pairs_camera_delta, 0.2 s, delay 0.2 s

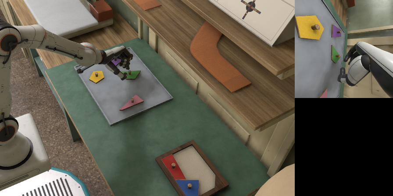R -94 -128 1628, 66 57 48, 13 -72 68, 15, tips 24 41 155, 24 93 157, 9 61 105, -14 57 94, -30 55 84. Camera 1980, 0 -68 -73

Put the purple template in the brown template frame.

position x=-39 y=-70 z=+64 rotation rx=+0.4 ry=-1.1 rz=-1.7 grip=+1 thumb thumb_x=-1 thumb_y=+0 thumb_z=+0 index index_x=+0 index_y=+0 index_z=+0 middle middle_x=+0 middle_y=+0 middle_z=+0 ring ring_x=+0 ring_y=+0 ring_z=+0 little little_x=+0 little_y=+0 little_z=-1
